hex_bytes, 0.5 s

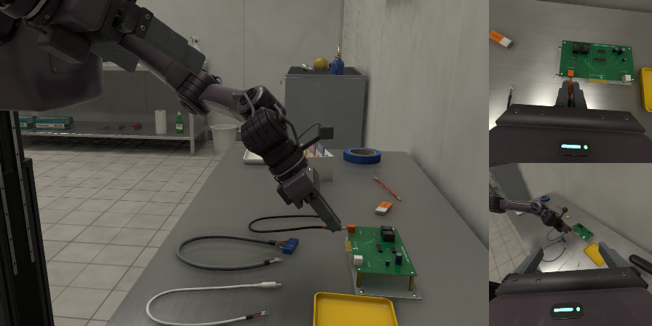R -95 27 495, 62 50 60, 71 -4 -70, 110. L 162 331 755, 61 79 -8, -14 0 -99, 9. Camera 1201, 0 28 96, 100 0 0

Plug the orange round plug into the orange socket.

8017FA7F880080080000084D7FC838800800800FFF
